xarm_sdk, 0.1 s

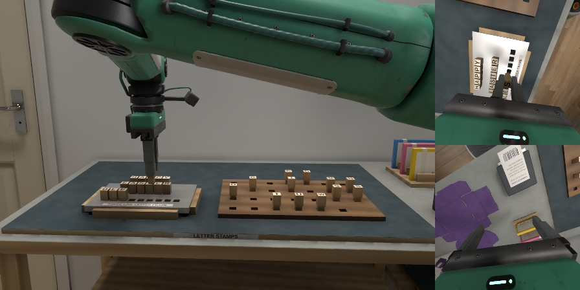R 574 64 246, 0 0 -100, 0 100 0, 110. L 305 778 108, 1 -1 -100, -97 -24 -1, 16. Base. Camera -357 418 320, 93 30 -22, 30 -95 -1
right.set_servo_cartesian([574.1, 64.1, 246.2, -179.9, -0.1, 180.0])
right.set_gripper_position(850)
left.set_servo_cartesian([305.2, 778.0, 107.8, -179.7, -0.7, -76.0])
left.set_gripper_position(123)
base.move(0.0, 0.0, 0.0)

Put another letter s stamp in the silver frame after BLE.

right.set_servo_cartesian([574.2, 64.2, 246.2, -179.8, -0.1, 180.0])
left.set_servo_cartesian([291.5, 812.2, 92.0, -179.7, -0.4, -75.9])
left.set_gripper_position(0)
